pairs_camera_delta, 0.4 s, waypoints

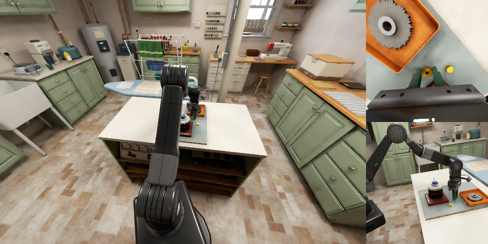R 80 -38 973, 0 74 67, 65 51 -56, 27. Camera 669, 0 -74 -67

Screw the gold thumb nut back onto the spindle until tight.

position x=-19 y=-82 z=-106 rotation rx=+0.1 ry=-12.4 rz=-11.4 grip=-27
